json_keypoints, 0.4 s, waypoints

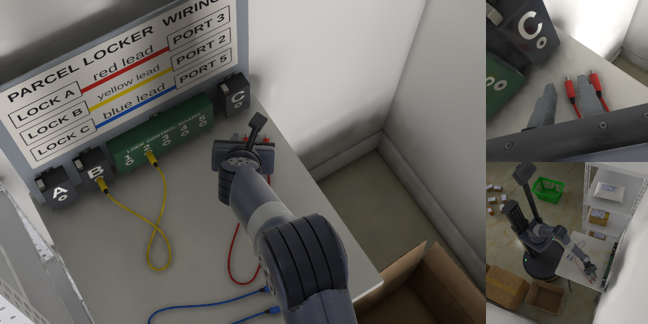R 726 -32 896, 65 -26 -71, -37 -93 0, 30. Camera 114 162 2192, 40 -12 -91, -31 -95 -1
{"arm": {"points": [647.7, -0.3, 981.8, 735.2, -8.5, 896.3, 716.5, -54.9, 896.3]}}

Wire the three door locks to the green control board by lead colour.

{"arm": {"points": [651.7, 0.0, 951.6, 739.2, -8.1, 866.2, 720.6, -54.5, 866.2]}}
